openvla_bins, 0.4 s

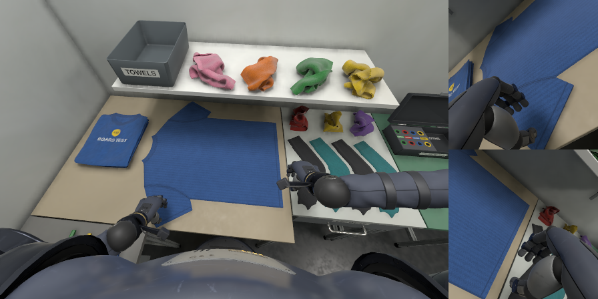R 239 112 615, 0 54 84, 10 -84 54, 36, tips 15 21 124, 21 72 125, 4 72 125, -12 73 122, -27 75 109. L -244 245 672, 0 54 84, -10 84 -54, 36, tips 15 -21 124, 21 -72 125, 4 -73 125, -12 -73 122, -27 -75 109. Base. Head 3 57. Camera 780, 0 -54 -84

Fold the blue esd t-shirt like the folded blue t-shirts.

129 154 162 128 128 128 96 128 128 128 128 128 128 128 128 128 128 128 128 128 128 128 128 136 140 128 128 128 95 128 128 128 128 128 128 128 128 128 128 128 128 128 128 128 128 128 128 128 128
